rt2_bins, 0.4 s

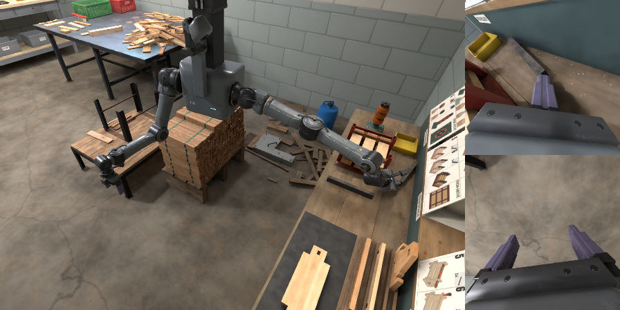R 537 -357 604, 0 0 -100, 0 100 0, 94. L 31 1016 871, -65 59 -48, 75 42 -51, 0. Base. Camera 1106 679 1746, -67 -33 -66, -45 89 2

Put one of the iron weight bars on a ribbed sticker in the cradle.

0 128 128 128 128 128 128 0 133 126 128 129 130 128 255 128 128 128
